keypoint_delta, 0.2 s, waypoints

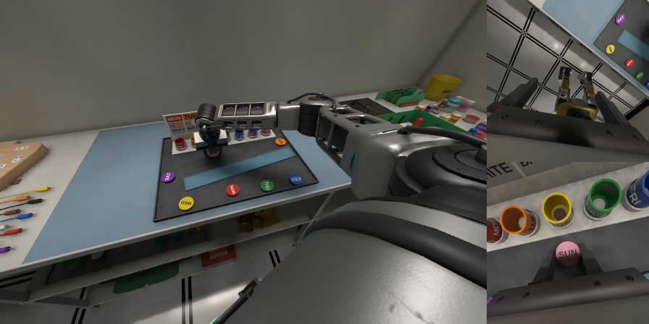R -121 440 482, -9 94 33, 96 0 26, 45. L -282 89 40, 0 100 0, 80 0 60, 110. Base. Head -37 46. Camera 462, 0 72 70, 100 0 0

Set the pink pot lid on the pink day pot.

R505485504506500501498500499 B500500500 E500500
